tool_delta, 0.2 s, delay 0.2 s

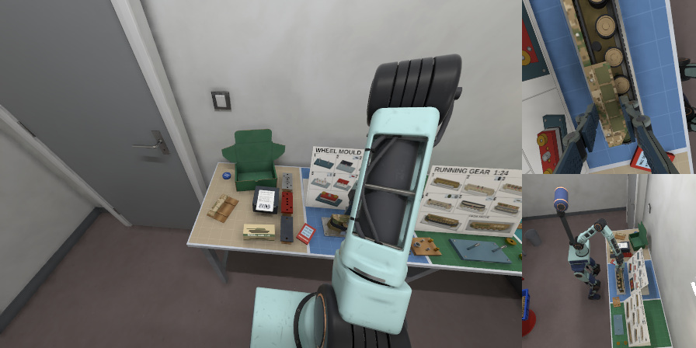R 380 663 388, 0 100 0, -9 0 -100, 35. Base. Head 6 46. Camera 746, 0 72 70, 100 0 0

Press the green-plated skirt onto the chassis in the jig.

R500500498499500500515 B500500500
